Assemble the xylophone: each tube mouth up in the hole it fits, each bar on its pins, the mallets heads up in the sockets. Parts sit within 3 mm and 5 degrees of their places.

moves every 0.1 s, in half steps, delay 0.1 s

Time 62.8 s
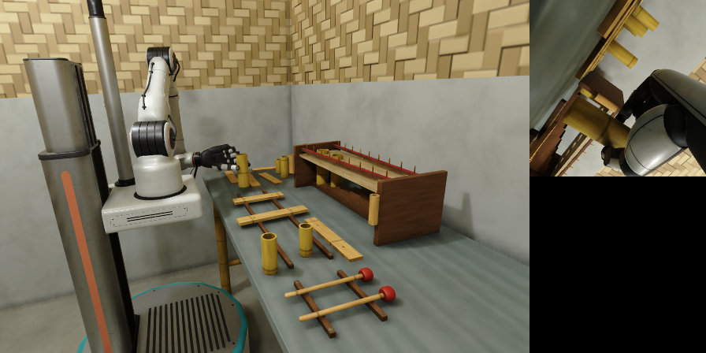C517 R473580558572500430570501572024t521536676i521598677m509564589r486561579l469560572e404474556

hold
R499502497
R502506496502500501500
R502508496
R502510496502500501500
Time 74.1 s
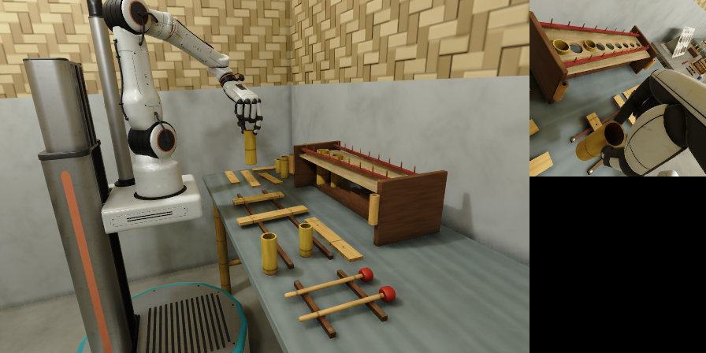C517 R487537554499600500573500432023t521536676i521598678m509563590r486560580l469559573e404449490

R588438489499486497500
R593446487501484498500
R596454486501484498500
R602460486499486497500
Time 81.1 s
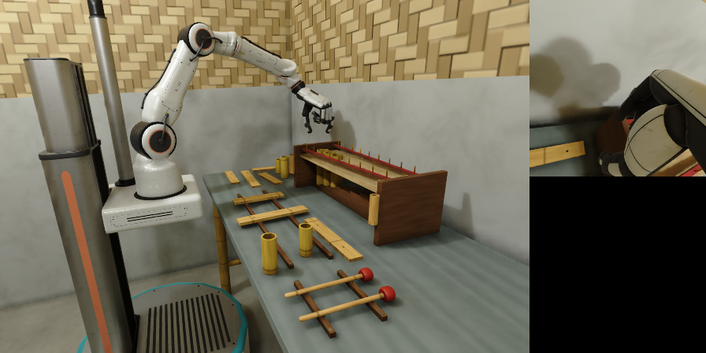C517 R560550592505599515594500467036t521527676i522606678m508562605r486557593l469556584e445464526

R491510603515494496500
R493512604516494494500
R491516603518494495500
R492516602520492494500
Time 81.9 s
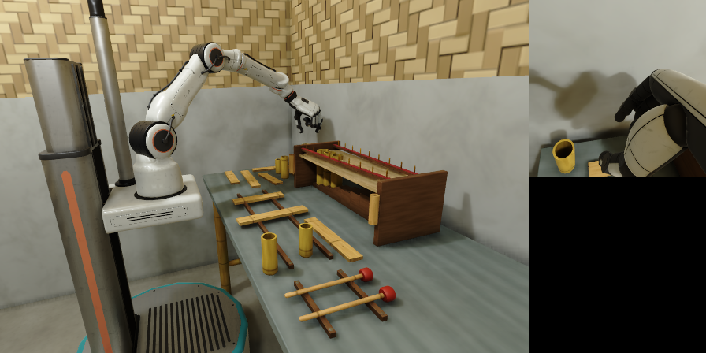C517 R557558638509592537597500476036t521527676i522606678m508562605r486557593l469556584e450478544

R495546575
R498548554
R499540528
R500528511
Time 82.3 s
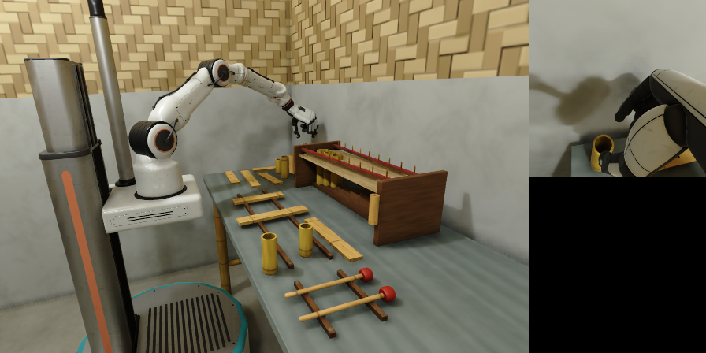C517 R557568653510592538597500476036t521527676i522606678m508562605r486557593l469556584e453490553

R500514500
hold
hold
hold
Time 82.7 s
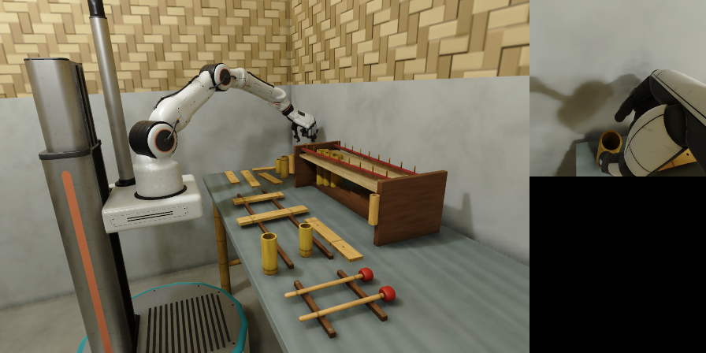C517 R557571654510592539597499476036t521527676i522606678m508562605r486557593l469556584e453490554

hold
hold
R498506499t501501500i500499500l501500500
R498514499t501508499i501493499m500500499r500500499l501500499
R498522499t500502500i499498500m500500501r500500501l501500500
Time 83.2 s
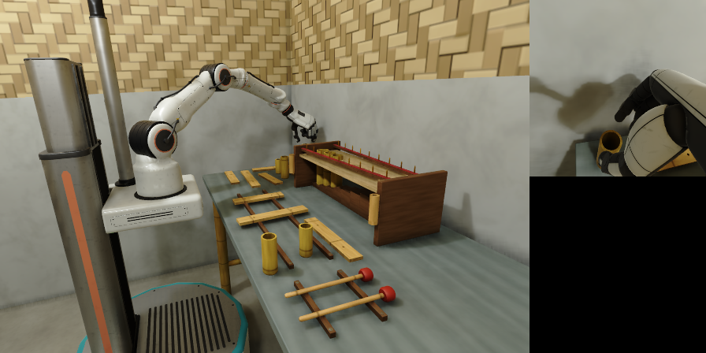C517 R557573654510592539597499476033t522529676i522604678m508562605r486557593l470556584e453491554

R499522497t500505499i500494499m501500500r499500500
R499520497t501513498i501486498m500500496r500501497l500500497
R499516497t500502500i500497500m500500501r500501500l500499500
R499508497t499495501i499505501r500500501
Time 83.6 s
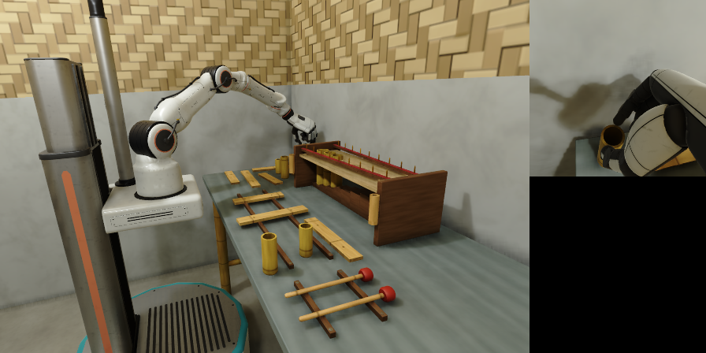C517 R557577654510591539597499476022t522536675i522596677m509562603r486558591l470556582e454493555

Rt499492502i499508501m500500503l500500502
Rt499496501i499504500
Rt500503500i500497500
Rt500508500i500490500
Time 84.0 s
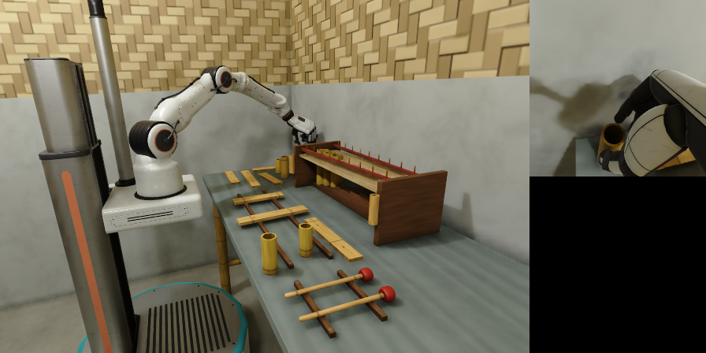C517 R557578654510591539597499476031t521530677i521603678m509562606r486557593l470555584e454493555

Ri500489500
Rt500505500i500495500
Rt500504499i500496499
Rt501514497i501487497m500500496r500500497l501500497
Rt502522494i503478494m500499495r500500496l501501496
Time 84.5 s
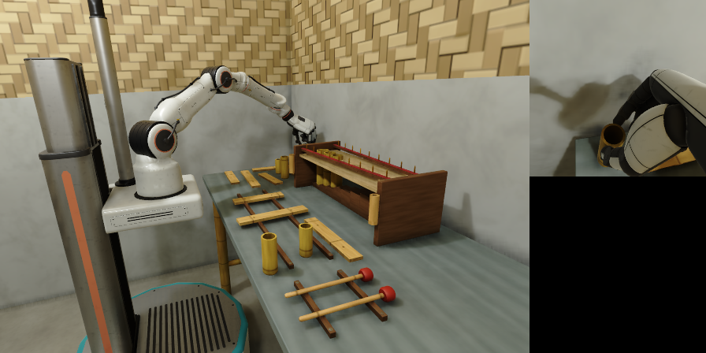C517 R557578654510591539597499476021t521536677i521595678m509562605r486557593l470556584e454493555

Rt503524493i504476492m500500495r500500496
Rt503526493i504475492m500500495r500500496l501501496
Rt502525493m500500495r500500496
Rm500500496r500501496l501501497
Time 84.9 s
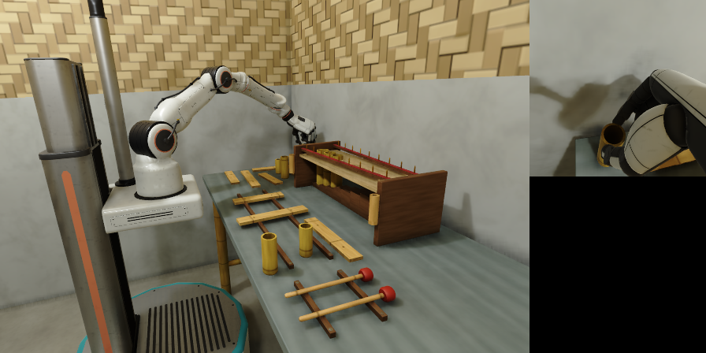C517 R557578654510591539597499476019t521537676i522594678m509562598r486557588l470557579e454493555

Rm500500496r500501496l500501497
Rm500500496r500501496l500501497
Rm500500496r500501496l500501497
hold
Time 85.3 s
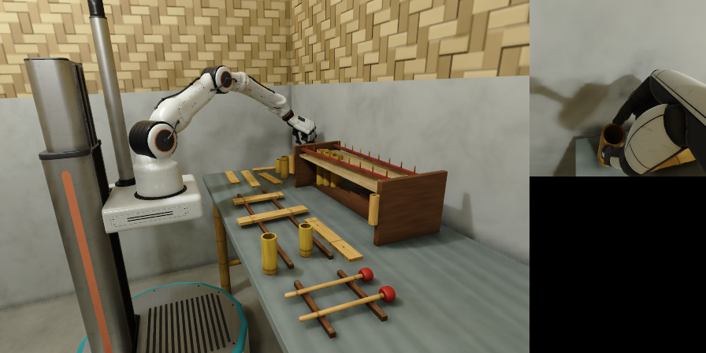C517 R557578654510591539597499476019t521537676i522594678m509562593r486558583l470558575e454493555

Rt503526493m500501497r499502498l500501498
hold
Rm500502498r499502498
hold
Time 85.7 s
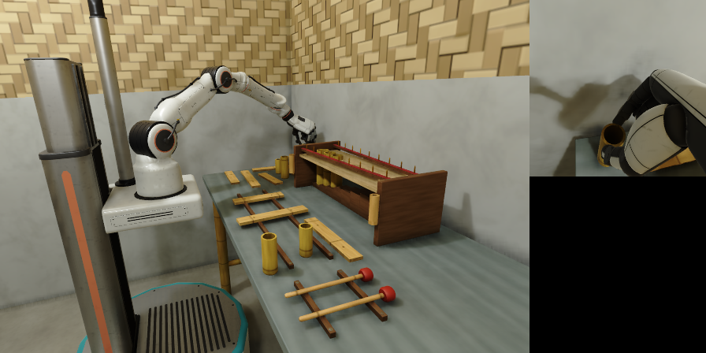C517 R557578654510591539597499476020t521537676i522594678m509563589r486560580l469559573e454493555

hold
R497480497
R497464497
R499450488
R502448477
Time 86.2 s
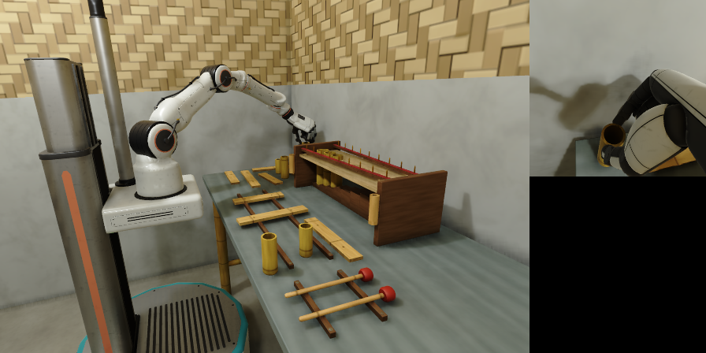C517 R557574654510591539597499477020t521537676i522594678m509564589r485561579l469559572e453490553

R506440452
R507436431
R508432414
R507432409500498500500
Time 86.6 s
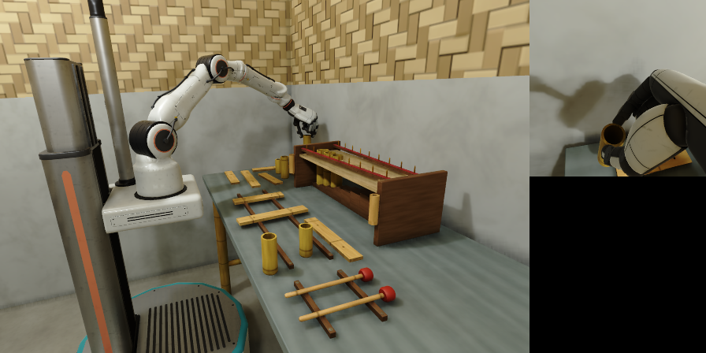C517 R558561643510591539597499476020t521537676i522594678m509564589r485561579l469559572e450478544

R509436406500492500500
R511438402497486501500
R511440402497484501500
R511440402499482502500
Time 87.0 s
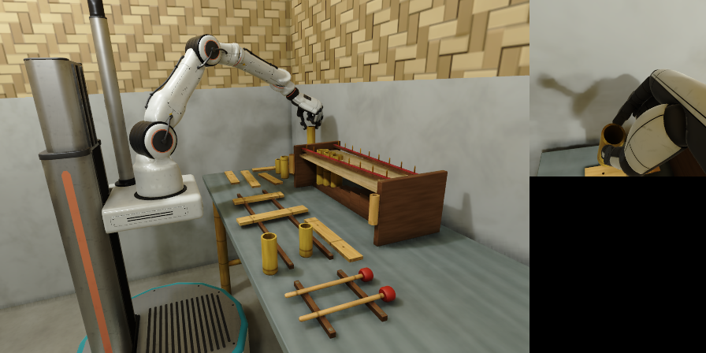C517 R560548622508591540599499483020t521537676i522594678m509564589r485561579l469559572e445465529

R511440400499484502500
R511440400499484502500
R511442402499486502500
R512442398500488500500
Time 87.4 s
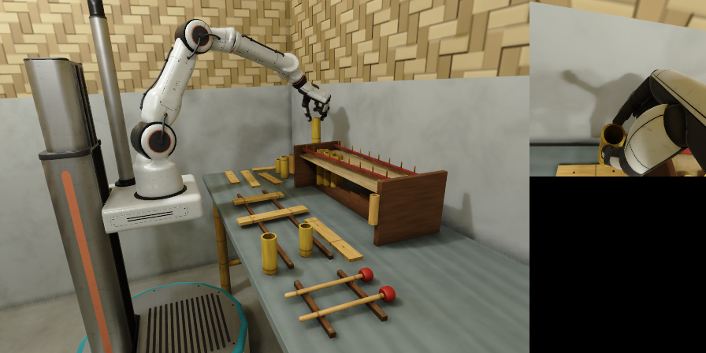C517 R562535601503591540600499496020t521537676i522594678m509564588r485561579l469559572e441458516

R511444400500488500500
R511444402499488502500
R510444397499488502500
R510446397497488501500
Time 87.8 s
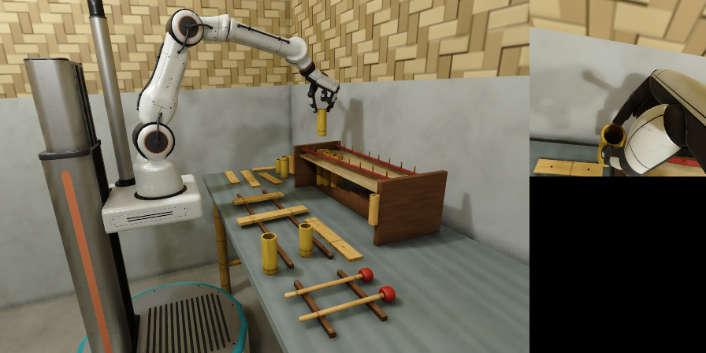C517 R564524580499591541600499504020t521537676i522594678m509564588r485561579l469559572e437455507

R511450396498486499500
R511454396500484500500
R513460392499482502500
R512466389499480502500
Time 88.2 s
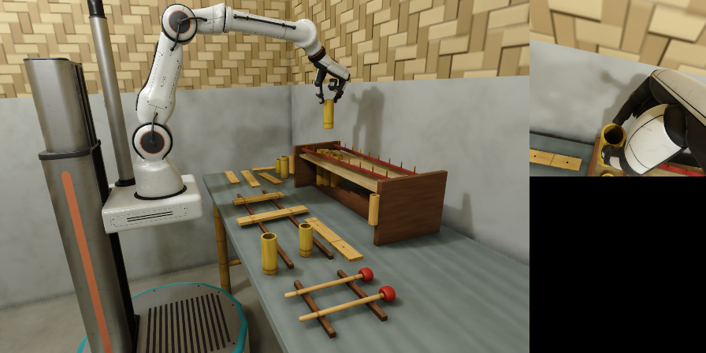C517 R566513558495591540599499515020t521537676i522594678m509564588r485561579l469559572e437454500

R511478391499480502500
R512488389499484502500
R513510392499490502500
R510532397
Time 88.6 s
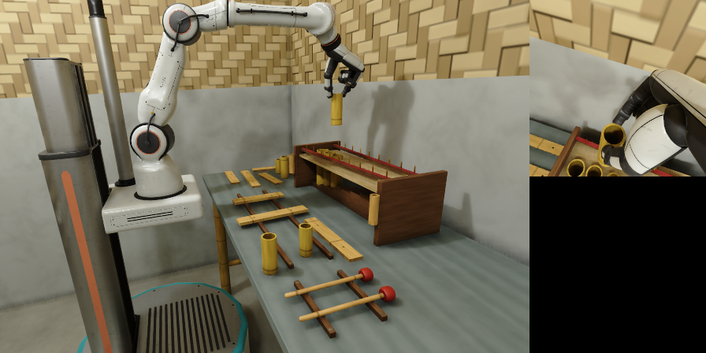C517 R569509534490592539596499527020t521537676i522594678m509564588r485561579l469559572e442456494

R506560417
R504580441
R504586462498500499500
R500574480
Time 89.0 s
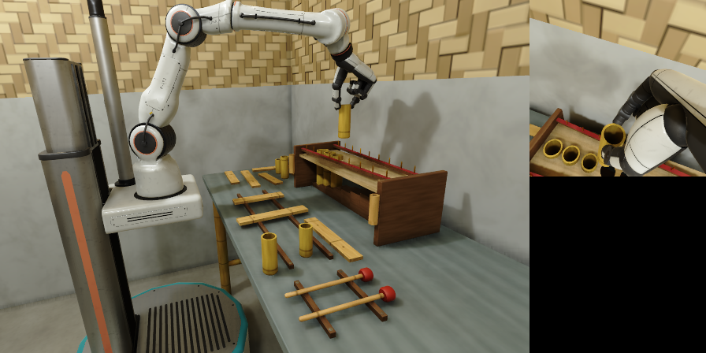C517 R571524518489591539596499528020t521537676i522594678m509564588r485561579l469559572e445458490

R497554492
R496536498
R498518499
hold
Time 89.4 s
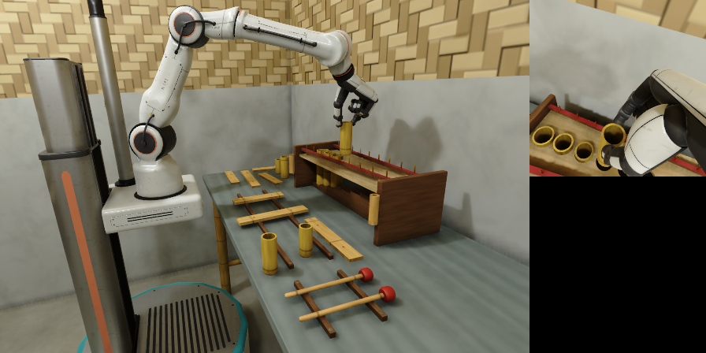C517 R571535516489592539596499528020t521537676i522594678m509564589r485561579l469559572e446458490

hold
hold
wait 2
R497498501
R497500503
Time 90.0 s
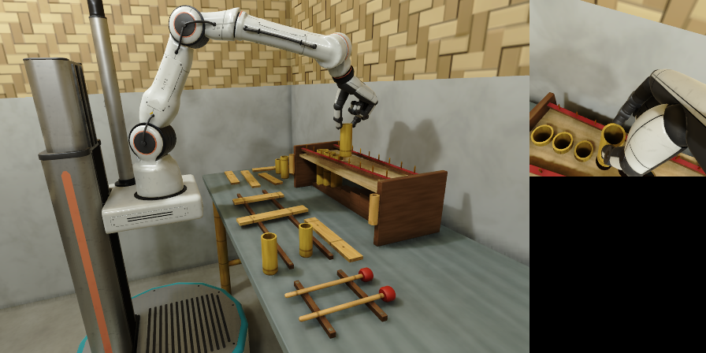C517 R571535516489592538596499528020t521537676i522594678m509564588r485561579l469559572e446458490

hold
hold
hold
R498508499
